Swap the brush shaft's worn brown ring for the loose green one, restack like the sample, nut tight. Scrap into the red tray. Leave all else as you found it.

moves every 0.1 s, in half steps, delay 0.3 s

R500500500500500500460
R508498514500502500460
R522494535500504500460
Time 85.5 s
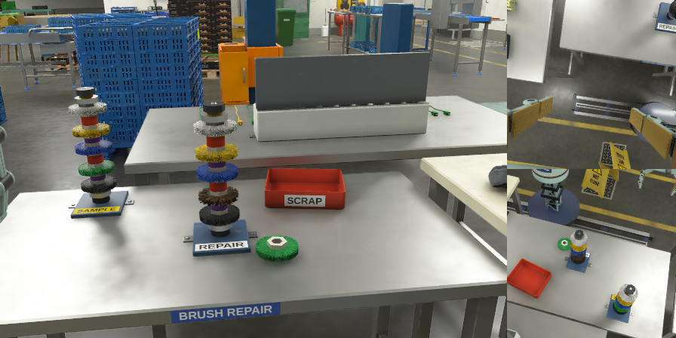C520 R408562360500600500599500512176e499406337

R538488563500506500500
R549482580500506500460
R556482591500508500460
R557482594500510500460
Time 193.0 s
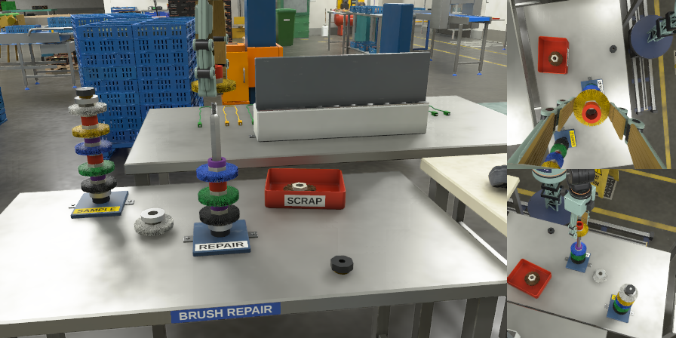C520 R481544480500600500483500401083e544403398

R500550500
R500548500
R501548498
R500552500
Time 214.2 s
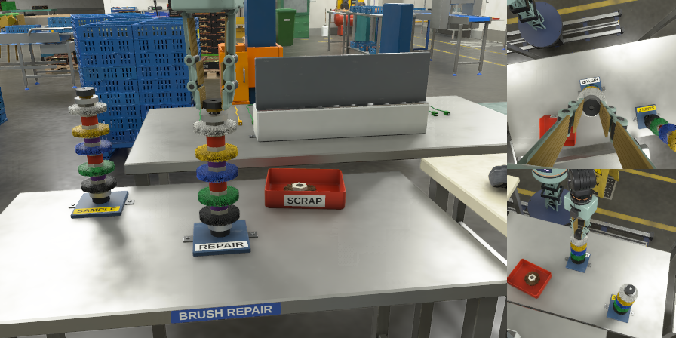C520 R481552480500600500404500528040e542406400

R500502500500582500500
R500502500500584500500
R500502500500584500500
R500502500500582500500
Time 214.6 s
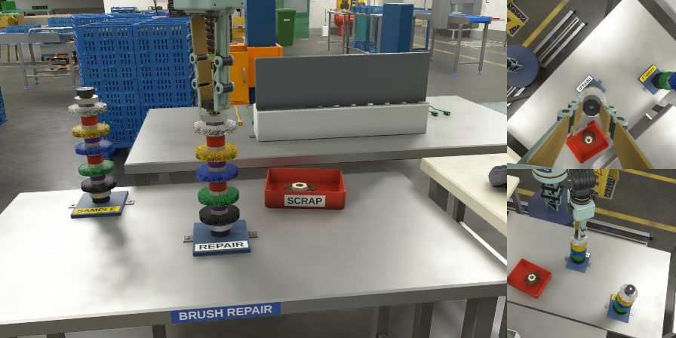C520 R481552480500600500438500579040e542406400

R500502500500582500500
R500502500500582500500
R500502500500582500500
R500502500500582500500
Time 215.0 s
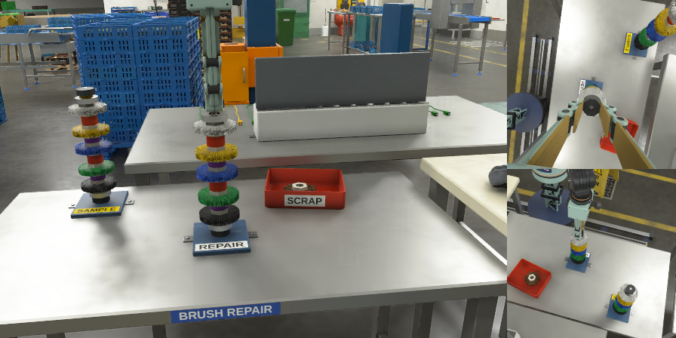C520 R481552480500600500496500600040e542406400

R500502500500582500500
R500502500500582500500
R500502500500582500500
R500502500500582500500
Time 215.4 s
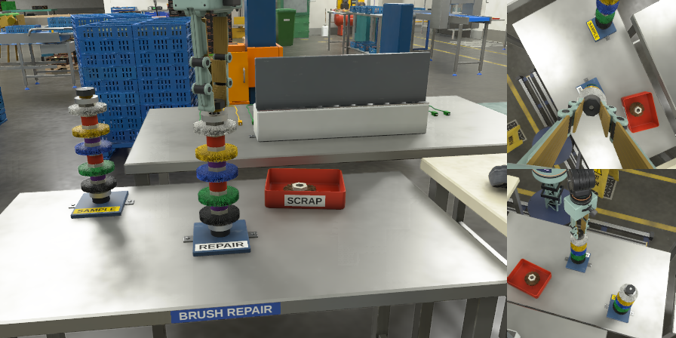C520 R481552480500600500555500584040e542406400

R500502500500582500500
R500502500500582500500
R500502500500582500500
R500502500500582500500
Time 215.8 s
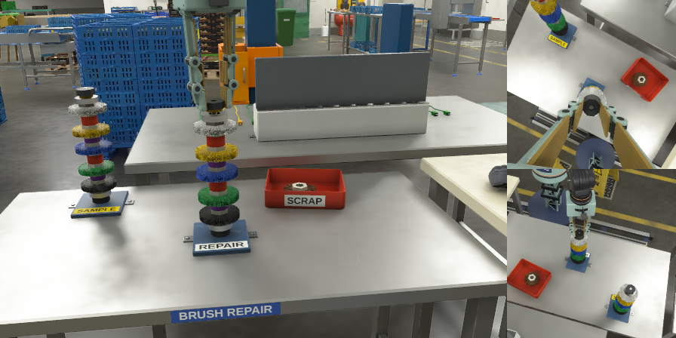C520 R481552480500600500593500536040e542406400

R500502500500582500500
R500502500500582500500
R500502500500582500500
R500502500500582500500
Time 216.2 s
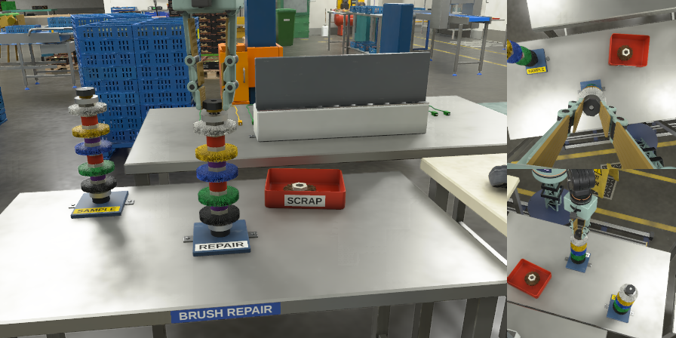C520 R481552480500600500597500475040e542406400

R500502500500582500500
R500502500500582500500
R500502500500582500500
R500502500500582500500
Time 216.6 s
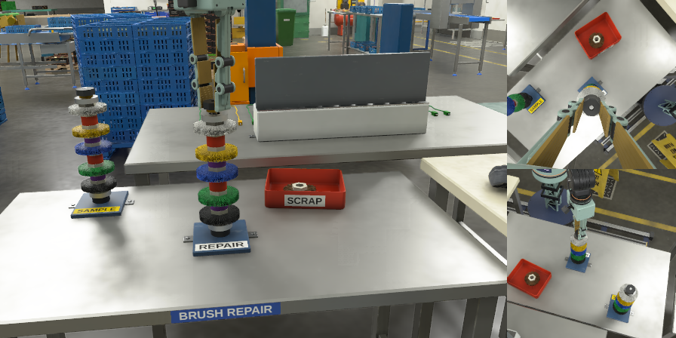C520 R481552480500600500564500423040e542405400

R500502500500582500500
R500502500500582500500
R500502500500582500500
R500502500500582500500
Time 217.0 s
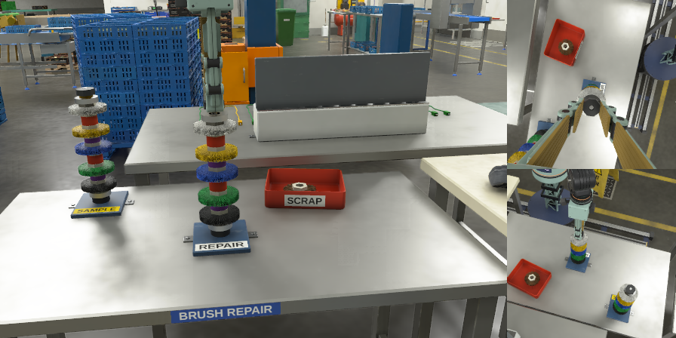C520 R481552480500600500508500400040e542406400

R500502500500572500500
R500502500500540500500
R500502500500512500500
hold
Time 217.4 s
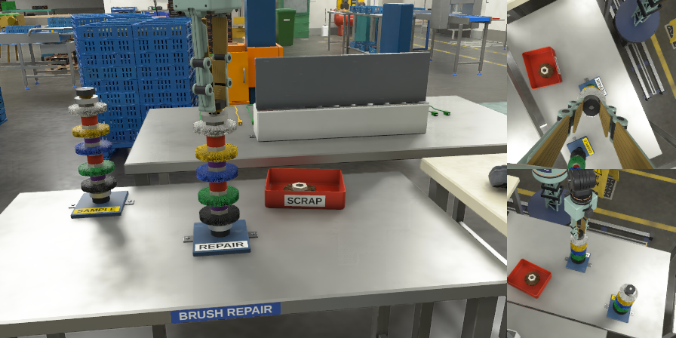C520 R481552480500600500448500414040e542406400

hold
R500502500500500500514
hold
hold
hold
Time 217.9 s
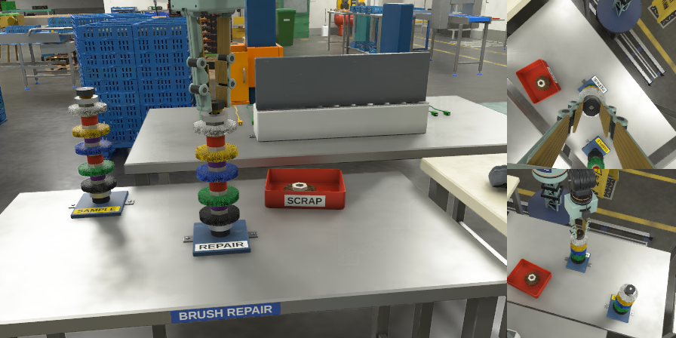C520 R481552480500600500433500425040e542406400

hold
hold
R500500500500490500500
R500500500500458500500
